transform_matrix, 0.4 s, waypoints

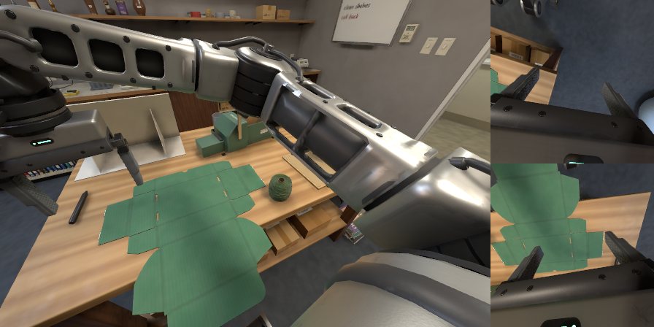R 398 70 247, 0 0 -100, 0 100 0, 110. L 282 409 221, 0 0 -100, 0 100 0, 110. Base. Head -31 39. Camera 113 -45 453, 66 -40 -63, -52 -85 0
right matrix: -1.000 0.000 -0.001 0.398 0.000 1.000 0.002 0.070 0.001 0.002 -1.000 0.247; gripper: 0.110
left matrix: -1.000 0.001 -0.003 0.282 0.001 1.000 0.001 0.409 0.003 0.001 -1.000 0.221; gripper: 0.110
base: 0.000 0.000 0.000
head: -0.549 0.682

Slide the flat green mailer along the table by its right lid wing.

right matrix: -1.000 0.000 0.000 0.397 0.000 1.000 0.000 0.071 0.000 0.000 -1.000 0.247
left matrix: -1.000 0.000 0.000 0.281 0.000 1.000 0.000 0.410 0.000 0.000 -1.000 0.221
base: 0.005 0.000 -0.094
head: -0.547 0.682
